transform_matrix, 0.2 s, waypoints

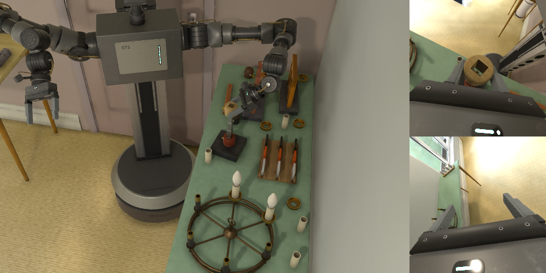R 515 -373 422, 81 -4 -58, -33 -86 -40, 110. L 400 340 247, -7 -76 -64, -100 10 0, 53. Base. Camera 1646 -3 1467, -67 13 -73, 17 98 1
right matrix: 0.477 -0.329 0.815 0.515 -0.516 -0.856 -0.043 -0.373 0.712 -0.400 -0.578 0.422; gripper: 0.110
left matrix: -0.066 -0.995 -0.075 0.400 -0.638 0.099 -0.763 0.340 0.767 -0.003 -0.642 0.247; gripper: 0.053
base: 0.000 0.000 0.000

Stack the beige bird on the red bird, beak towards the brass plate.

left matrix: -0.060 -0.996 -0.068 0.401 -0.639 0.091 -0.764 0.341 0.767 -0.002 -0.642 0.203; gripper: 0.041
